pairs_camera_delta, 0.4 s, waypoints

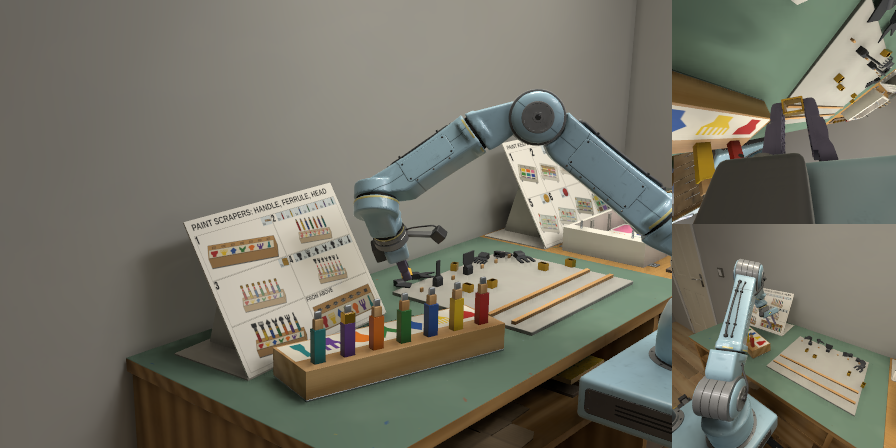R 139 98 1806, 33 74 59, -8 -60 79, 20. Base. Camera 1526, 0 -97 -26

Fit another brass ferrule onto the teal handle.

position x=-46 y=-8 z=-89 rotation rx=+12.3 ry=+5.8 rz=+23.9 grip=-20 | base forward=+0 left=+0 turn_left=+0.0
